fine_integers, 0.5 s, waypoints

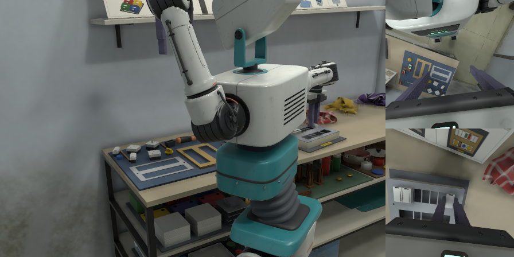R 112 -820 58, 0 0 -100, -36 -93 0, 24. L 303 38 517, 0 0 -100, 0 100 0, 128. Base. Camera -398 989 634, 54 -78 -31, -83 -56 -4
11167,-82014,5777,30873,-5669,-57,2384,30260,3763,51719,1,31397,-24,12800,0,0,0

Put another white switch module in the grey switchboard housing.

11169,-82014,5876,30895,-5668,-70,3684,30282,3686,51763,5,31400,-8,12800,2,-9,-4
